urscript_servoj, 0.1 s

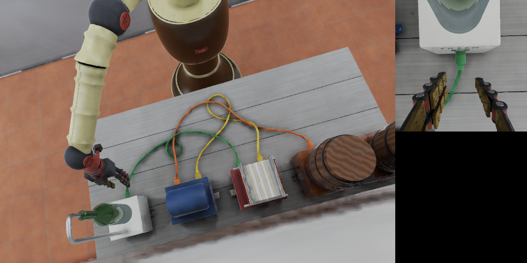R joints 37 56 19 44 8 52 -41, 725 -479 119, 20 -1 -98, -1 -100 1, 50. Torso joints 275. Base. Camera 943 -71 1119, -31 -5 -95, 26 96 -14
servoj([0.6404, 0.9702, 0.3245, 0.7744, 0.1420, 0.9070, -0.7141])
rq_move(158)
set_torso([0.275])
set_base([0.000, 0.000, 0.0000])

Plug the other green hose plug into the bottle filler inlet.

servoj([0.6732, 0.8090, 0.3836, 0.9098, 0.1508, 0.8858, -0.7559])
set_base([0.000, 0.000, 0.0006])
